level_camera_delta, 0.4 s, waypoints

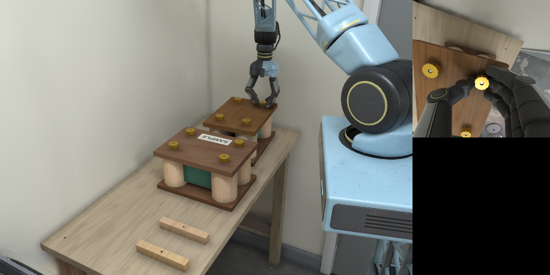R 217 579 1415, -1 100 -1, 97 1 -25, 26, tips 0 -24 176, 30 18 177, 0 25 179, -30 17 177. Base. Camera 754, -1 47 88, 100 3 0

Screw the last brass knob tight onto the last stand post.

R501499500500591499485t500506498i500500500m500492498r500501500 B500500500
